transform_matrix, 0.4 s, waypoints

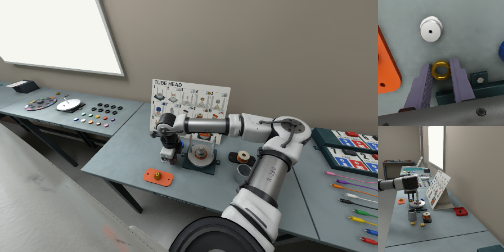R 502 263 23, 1 -1 -100, 97 24 0, 25. Base. Camera 243 40 545, 65 35 -68, 47 -88 0
matrix: -0.242 0.970 0.006 0.502 0.970 0.242 -0.006 0.263 -0.007 0.004 -1.000 0.023; gripper: 0.025
base: 0.000 0.000 0.000

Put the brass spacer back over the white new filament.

matrix: -0.242 0.970 0.006 0.504 0.970 0.242 -0.007 0.195 -0.008 0.004 -1.000 0.128; gripper: 0.019
